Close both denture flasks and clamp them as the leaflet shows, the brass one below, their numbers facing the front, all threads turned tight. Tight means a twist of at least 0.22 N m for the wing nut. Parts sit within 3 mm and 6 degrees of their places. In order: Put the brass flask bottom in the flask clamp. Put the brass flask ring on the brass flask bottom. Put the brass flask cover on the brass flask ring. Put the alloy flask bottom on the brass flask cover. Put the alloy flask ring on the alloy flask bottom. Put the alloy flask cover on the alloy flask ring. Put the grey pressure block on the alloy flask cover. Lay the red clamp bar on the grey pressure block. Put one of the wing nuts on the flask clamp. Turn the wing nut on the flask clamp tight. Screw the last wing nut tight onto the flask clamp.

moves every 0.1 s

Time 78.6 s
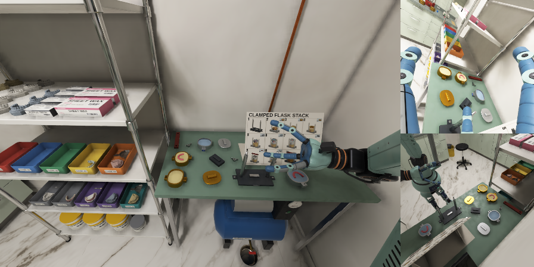C537 R558581338407509535534492594142t500418647i571541647m429541647e569519270

hold
B502502499
B507506497
B514512494
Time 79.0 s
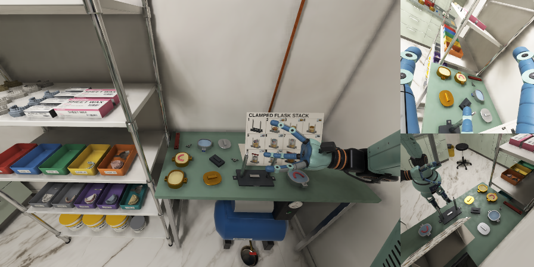C537 R557581338407509535534492594142t500418647i571541647m429541647e568519270

B520518490
B526523487
B531527485
B536530483
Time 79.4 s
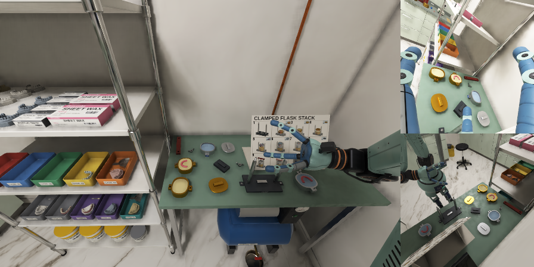C537 R557581338407509535534492594142t500418647i571541647m429541647e571519268

B538532482
B540534481
B541534481
B540534481
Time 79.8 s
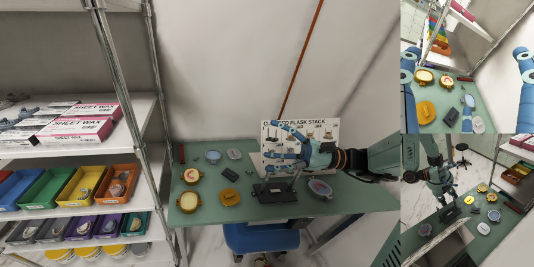C537 R558581338407510535534492594142t500418647i571541647m429541647e571519268

B537532482
B535530483
B531526486
B526522488
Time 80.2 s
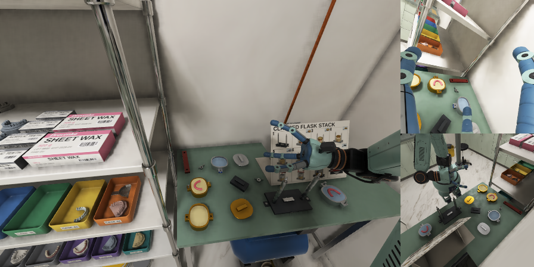C537 R558581338407510535534492594142t500418647i571541647m429541647e569519269

B520517490
B514512493
B507506497
hold
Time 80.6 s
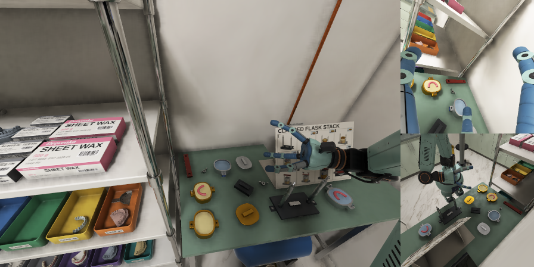C537 R558581338407510535534492594142t500418647i571541647m429541647e570519269

hold
hold
hold
R498502501500500499500t500501500i499500500m501500500
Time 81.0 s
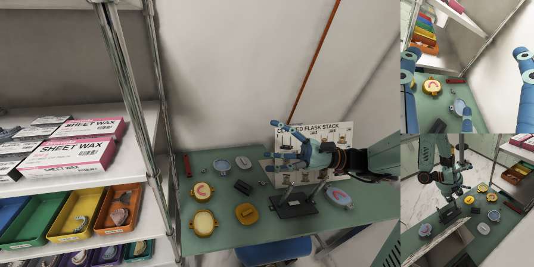C537 R558581338407510535534492594142t500418647i571541647m429541647e569519270

R491508502498501494500t500505500i496498500m504498500
R482516504496501486500
R473521507494502475500t500502500i500499500m501500500
R468524509493504467500t500506502i492495503m508495503
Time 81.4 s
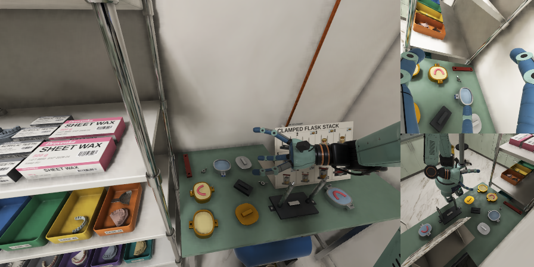C537 R550588340412531535534490594139t500423647i567539647m433539647e562516264

R463526510493505464500t500501500i499499500m501499500
R461528512493505464500t500505501i492496502m508495502
R457531513492503468500t500511502i484491502m516491502
R454534514491502473500t500501500i499499500m501499500
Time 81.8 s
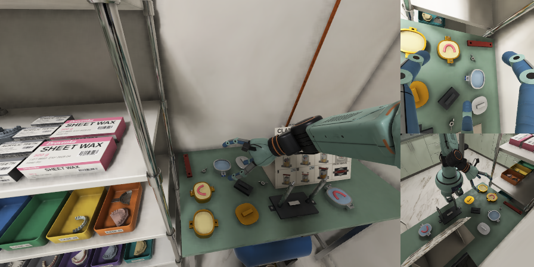C537 R534602346440573533532484593120t500430649i558534649m442533649e552512252

R455538513491502476500t500494498i508504497m492505497
R456542511490501477500i511507497
R458546509489500478500
R461548508487500478500
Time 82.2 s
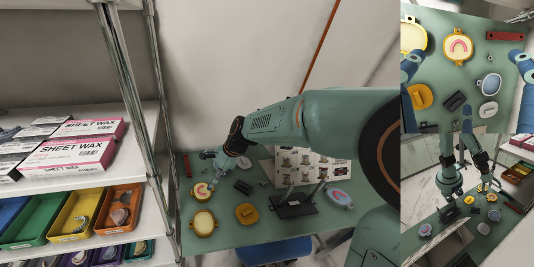C537 R513624350474595518527489596135t500424647i565538647m435538647e548516265

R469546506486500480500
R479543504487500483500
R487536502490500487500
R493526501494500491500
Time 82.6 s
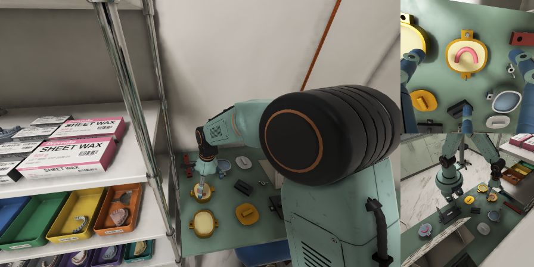C537 R506640351496600502526499597136t500424646i565538647m435538646e536526285

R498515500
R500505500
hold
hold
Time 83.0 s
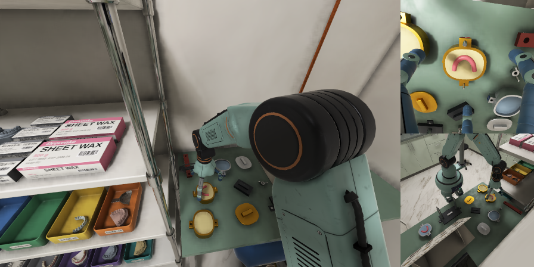C537 R505644352500600500526500597136t500424646i565538647m435538646e534529288

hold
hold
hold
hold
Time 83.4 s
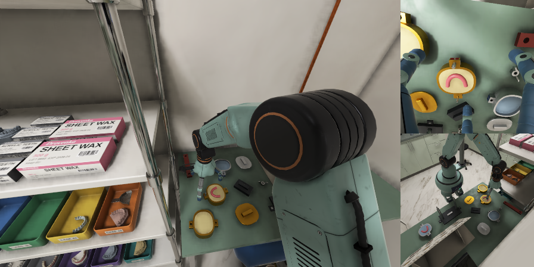C537 R505644352500600500526500597136t500424646i565538647m435538646e534529288

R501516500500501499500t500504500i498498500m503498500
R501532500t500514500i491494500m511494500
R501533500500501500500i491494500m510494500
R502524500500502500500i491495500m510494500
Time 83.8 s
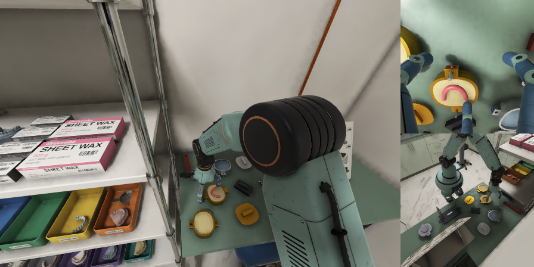C537 R506655351500600500528500596114t500436647i557533647m444533646e532533292

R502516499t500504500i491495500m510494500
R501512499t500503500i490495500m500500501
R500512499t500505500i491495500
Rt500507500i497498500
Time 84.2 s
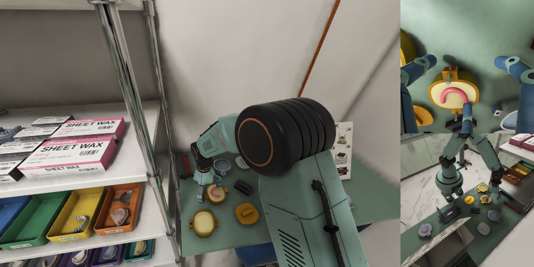C537 R506657352504600501529498596103t500441647i547527647m444533644e530534294

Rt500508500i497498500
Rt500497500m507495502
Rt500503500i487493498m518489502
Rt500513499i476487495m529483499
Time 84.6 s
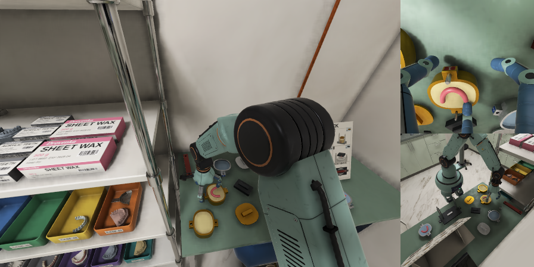C537 R506657352505600502528497596091t500446647i538522646m446532644e530534294

Rt500523497i471483491m538478496
Rt500516498i480488494m536479497
Rt500491501i520511504m509495503
Rt500487501m508494503
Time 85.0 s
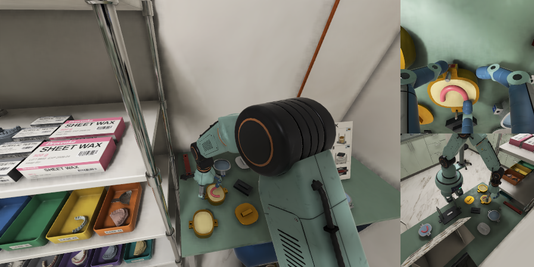C537 R506657353505600501529497596066t500459646i521512642m451530644e530534294

Rt500486501m509493503
Rt500496500m512492503
Rt500501500m514491504
Rt500503500m516490504
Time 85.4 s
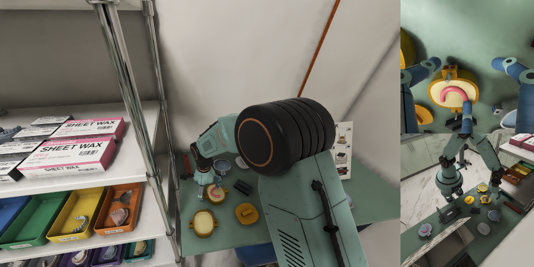C537 R506656353505600502528497596092t500448647i543525647m449530645e530534294

Rm517489504
Rm518488503
Rm519488503
Rm520487502
Rm521486502
Rm522486501
Rm523485501
Rt500492500i507504500m517489502
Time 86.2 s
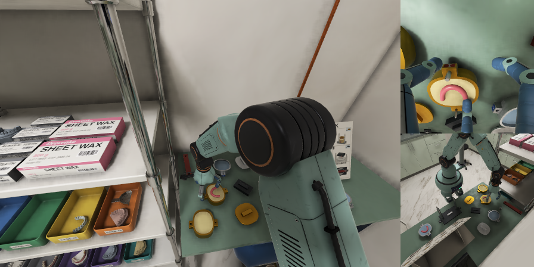C537 R506656353506600502528497596090t500449647i544525647m451529647e530534294

R497511497t500480500i517510500m506496505
Rt500479500i521512500m498500506
R497510498t500486500m495502505
R499509498t500492500m494502504
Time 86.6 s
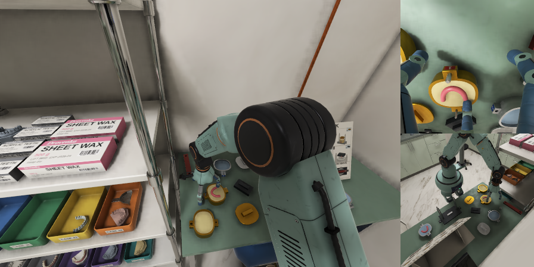C537 R506656353506600502528496596126t500427647i565537647m444533650e530534294

R503503496t500495500m495502502
R507494494m495502500
R511479488498500507500t500499500m495501499
R512467484498500506500t500501500m495502497
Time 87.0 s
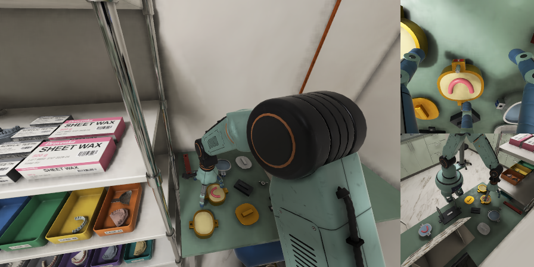C537 R509649348500600500528500596134t500423647i566538647m438535651e533530289

R501469495498500505500m496503496
R489479509498500504500
R488497513
R493512509
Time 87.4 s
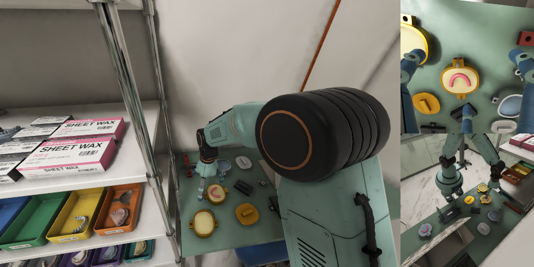C537 R506644350496600498528503596135t500424647i566538647m435538647e536528287

R497511504
hold
hold
R508491498
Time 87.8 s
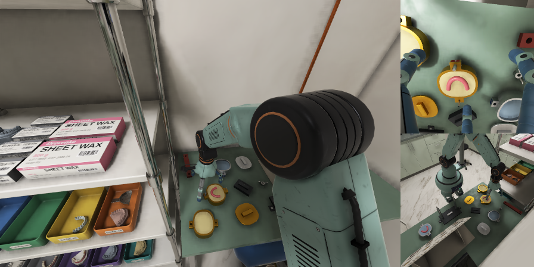C537 R506645351496600498528503596136t500424647i566538647m434538647e535529289

R517484496501499499500
R527485495502498498500
R533492495502497497500
R528503497
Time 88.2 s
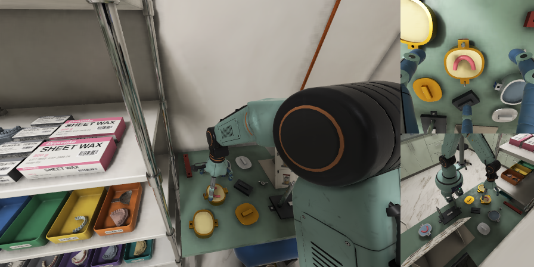C537 R518640349498600501525500597136t500424647i566538647m434538647e539525283

R517511499500498498500
R507509500
hold
hold
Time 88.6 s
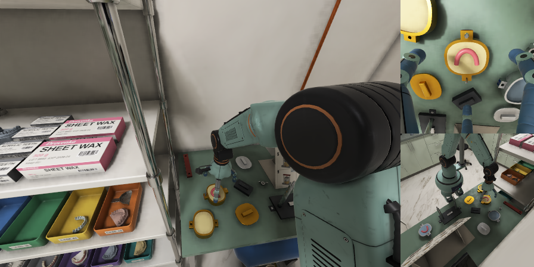C537 R521643349500600500524500597136t500424647i566538647m434538647e541525284

R500518499501500500500t500507500i495497500m504498500
R500534500t500513500i490494500m509495500
R500535500500501499500i490494500m509495500
R500526500t500507500i490495500m509495500
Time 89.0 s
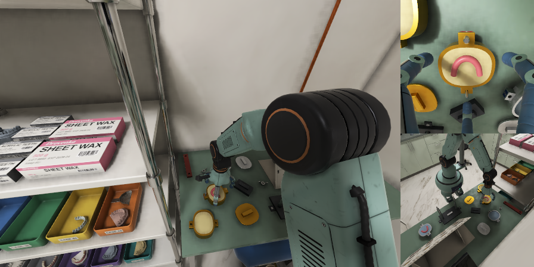C537 R521655349501600501525499597113t500436647i556532647m443533647e539529289

R500518500t500504500i490494500m509495500
R500511500t500504500i490494500m509495500
Rt500505500i496498500m509495500
Rt500507500i501501500m503498500
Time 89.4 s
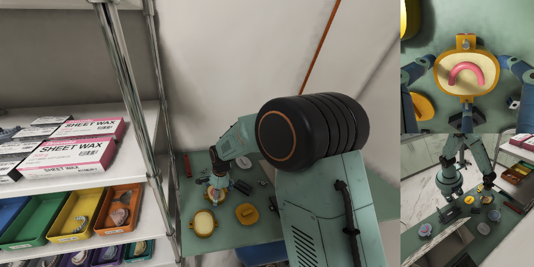C537 R521659349501600501525499597100t500441647i550529647m451529647e538532293

Rt500501500i492496500m506497500
Rt500510500i478487498m518489498
Rt500521499i466480494m530482494
Rt500524498i466480492m533481493
Rm533483493
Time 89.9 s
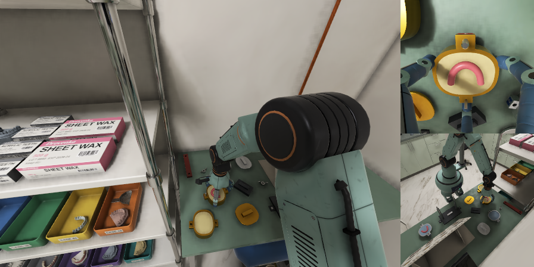C537 R521659349500600501525499597097t500441647i548527647m452527647e538532293

hold
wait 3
R504489499501497500500
R509476499501494500500
R520462499500489500500
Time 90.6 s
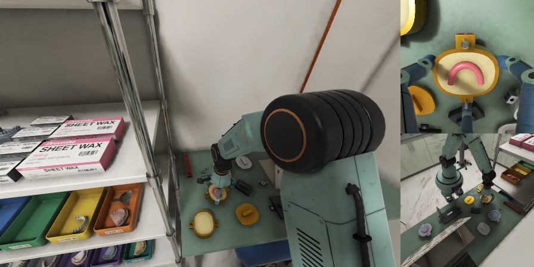C537 R522656349500600502522498598097t500441647i548527647m452527647e539529289

R530453499499485500500
R536451499500481500500
R539451500500478500500
R539452500499476500500
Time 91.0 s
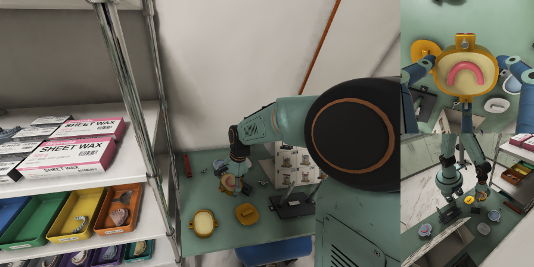C537 R537634348500600502493498600096t500441647i548527647m452527647e547521277

R539453500499475499500
R539454499500474499500
R540454499500473500500
R543456499500473500500
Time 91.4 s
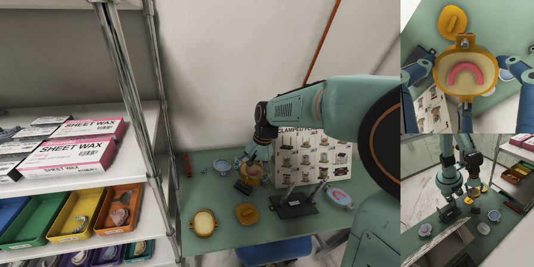C537 R553617348499600502459498591096t500441647i548527647m452527647e552516267

R545461498499473499500
R550468495499474499500
R554477493500475499500
R558487492500476499500
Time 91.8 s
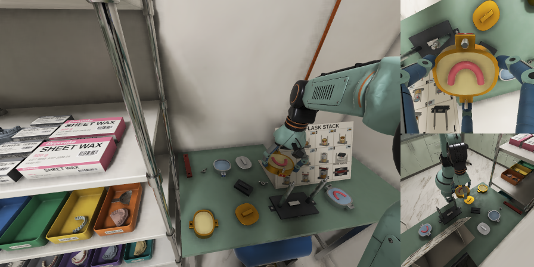C537 R573602346499600501427498568096t500441647i548527647m452527647e555515264

R558497491500478499500
R553505491499482499500
R544511492499487499500
R532515494500491499500
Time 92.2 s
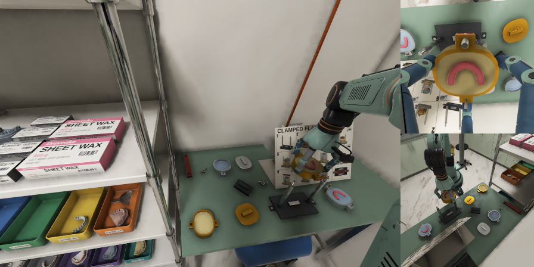C537 R599603342499600501409499541096t500441647i548527647m452527647e560517267

R520514496500494499500
R510508498500497499500
hold
hold
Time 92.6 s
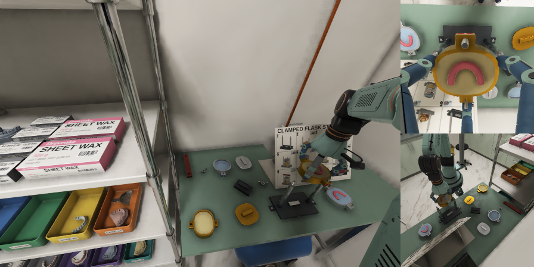C537 R605607341499600501406499535096t500441647i548527647m452527647e563518269

hold
R498511496499502499500
R497524492499503499500
R498534494
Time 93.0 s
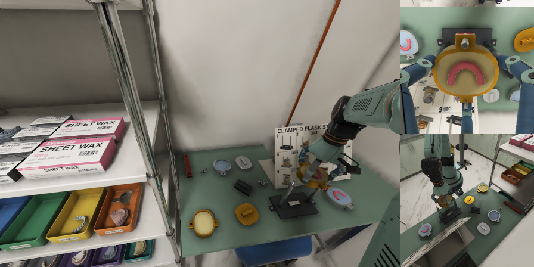C537 R604613339500600500407500537096t500441647i548527647m452527647e563518270

R499538498
R500541500
R500541500
R500540499
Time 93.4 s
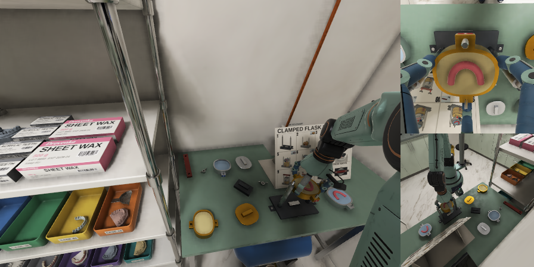C537 R604631339500600500407500538096t500441647i548527647m452527647e566521276

R500539499
R500534499
R500528499
R500521499
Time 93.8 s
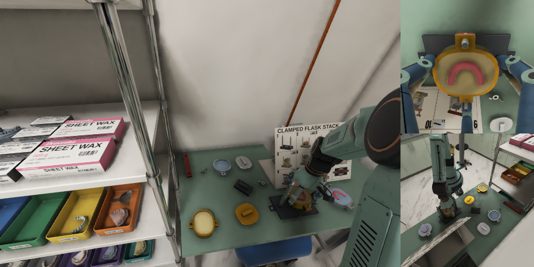C537 R604647339500600500407500538096t500441647i548527647m452527647e570526284

R500514500
R500506500
hold
R499499499
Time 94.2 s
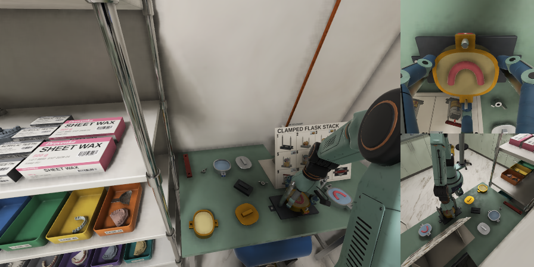C537 R604652339500600500407500538096t500441647i548527647m452527647e571528286

hold
hold
R500500500
R500503500i467482492m533484493
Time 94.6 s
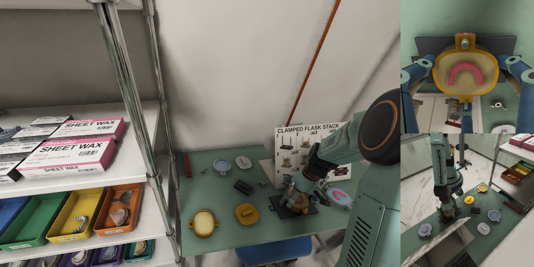C537 R604652339500600500407500538096t500441647i548527647m452527647e571528286

R499504500
R499503500
R500502500
R500502500
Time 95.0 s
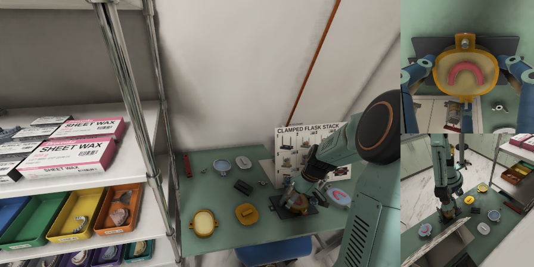C537 R604654339500600500407500538096t500441647i548527647m452527647e572529288

R500502500
R500503500
R500503500
R500502500
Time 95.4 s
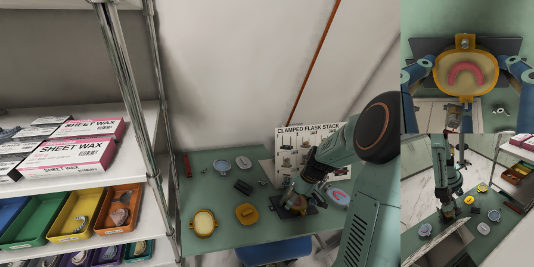C537 R604656339500600500407500538096t500441647i548527647m453527647e572530289

R500502499
hold
R500498500
hold
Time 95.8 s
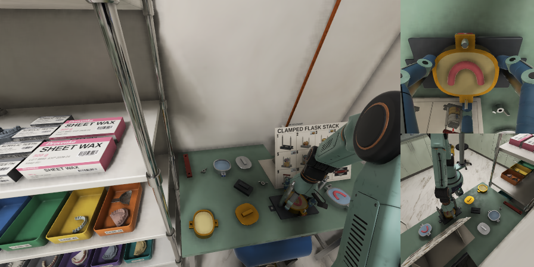C537 R604656339500600500407500538096t500441647i548527647m452527647e572529288

R500499500
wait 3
R500498499t500520499i471485495m528486495
R500499499500499500500t500508500i488494499m512494499
Rt500499500i501500500m499500500
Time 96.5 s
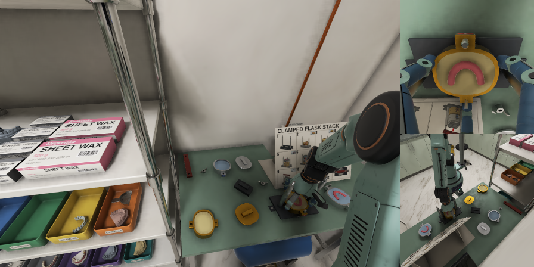C537 R604656339500600500407500538097t500441647i548527647m452527647e572529288

R500498500t500497500i502501500m498501500
Rt500496500i504502500m497502500
R500496500t500488500i512507500m488508500
R500488499t500486500i517510500m483510500
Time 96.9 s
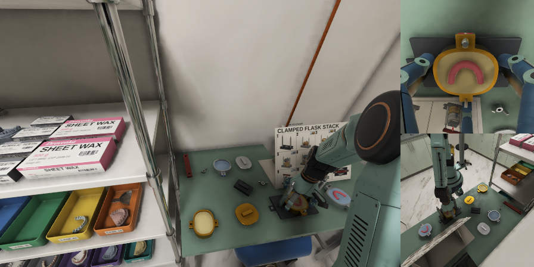C537 R604655339500600500407500537110t500434647i554530647m447531647e572529288

R500476497i512508500m487508500
R498461494503501499500t500494499m494503499
R495448491506503497500
R486445489511508495500t500499500
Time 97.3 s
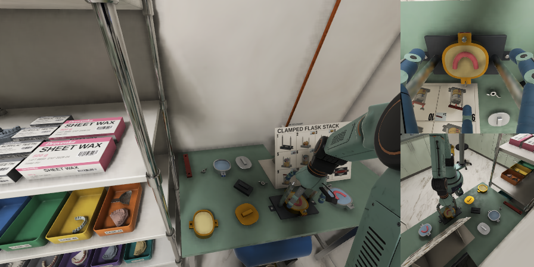C537 R603639337502600505408500539137t500423646i566538647m434538647e566521276

R476448489516514495500t500501500
R463459491518518498500
R453473495517520502500
R446486499513523507500
